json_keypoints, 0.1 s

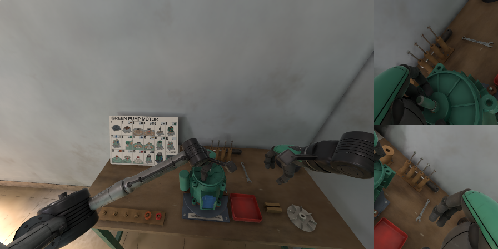R 400 -238 318, 1 -1 -100, 99 13 0, 39, tips 15 20 124, 24 74 126, 6 73 125, -10 40 66, -21 39 59. L 457 -37 215, -2 -2 -100, -93 36 1, 25, tips 17 -20 108, 16 -75 108, 6 -45 62, -10 -43 56, -22 -42 51. Base. Camera 98 10 691, 82 9 -57, 11 -99 0
{"right": {"points": [399.5, -236.9, 438.1, 370.9, -241.9, 318.0, 429.4, -234.2, 318.2], "thumb": [15.4, 19.6, 124.4], "index": [23.5, 73.8, 125.6], "middle": [6.2, 73.4, 125.0], "ring": [-9.6, 40.1, 66.1], "little": [-21.0, 39.1, 59.4]}, "left": {"points": [459.6, -33.7, 334.9, 435.8, -28.6, 215.3, 477.6, -44.6, 214.6], "thumb": [17.1, -20.2, 108.0], "index": [16.2, -74.5, 108.4], "middle": [6.2, -45.3, 62.5], "ring": [-10.5, -42.7, 55.8], "little": [-22.0, -41.8, 50.9]}, "base": [0.0, 0.0, 0.000]}

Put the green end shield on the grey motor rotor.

{"right": {"points": [399.1, -236.9, 438.2, 370.6, -241.9, 318.1, 429.0, -234.3, 318.3], "thumb": [15.3, 19.9, 123.8], "index": [23.5, 73.8, 125.7], "ring": [-9.6, 40.0, 65.4], "little": [-20.8, 39.1, 59.4]}, "left": {"points": [460.2, -34.1, 337.3, 442.5, -31.9, 217.8, 470.6, -41.2, 217.1], "thumb": [18.7, -37.2, 100.0], "index": [18.3, -58.0, 102.4], "middle": [6.2, -44.5, 62.9], "ring": [-10.7, -42.9, 55.5], "little": [-21.3, -40.9, 51.5]}}
